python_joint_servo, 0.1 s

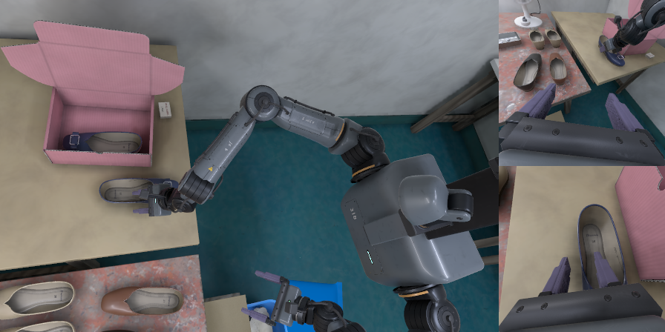R joints 98 35 -116 84 -57 -31 -40, 689 -300 44, 61 -28 -74, -14 -96 24, 46. L joints 92 54 -87 143 -49 -37 -54, 442 58 185, 66 -52 -54, -62 -78 0, 94. Torso joints 294. Base. Camera 719 7 1173, -34 -28 -90, -92 28 26
right.servo_j([1.718, 0.610, -2.021, 1.463, -0.997, -0.540, -0.705])
right.gripper.move(0.046)
left.servo_j([1.602, 0.945, -1.523, 2.493, -0.856, -0.648, -0.934])
left.gripper.move(0.094)
torso.move(0.294)
base.move(0.000, 0.000, 0.000)

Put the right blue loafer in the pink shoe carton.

right.gripper.move(0.006)
